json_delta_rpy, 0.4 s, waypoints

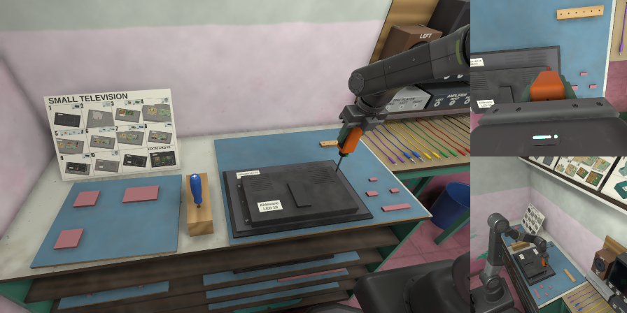R 514 11 199, 21 0 -98, 1 -100 0, 42. Base. Camera -12 459 637, 74 -12 -66, -16 -99 0

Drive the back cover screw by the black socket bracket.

{"arm": {"position": {"x": -1.4, "y": -0.2, "z": -9.9}, "grip": 0.29}, "base": {"forward": 0.0, "left": 0.1, "turn_left": 0.0}}
